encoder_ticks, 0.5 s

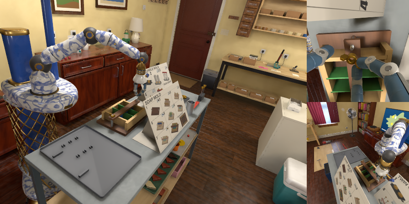R joints -50 51 -20 64 17 68 60, 516 374 985, 0 0 -100, 87 -50 0, 28, tips 0 -51 147, 7 3 146, -8 2 146. Torso joints 584. Base. Camera 1133 -594 1549, -40 79 -47, 85 51 13
1481,2628,1820,2781,2237,2816,2734,28,0,-51,147,7,3,146,-8,2,146,584,0,0,2048

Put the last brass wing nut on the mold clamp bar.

1483,2631,1822,2780,2239,2807,2730,35,0,-51,147,-13,1,134,12,1,135,584,0,0,2048
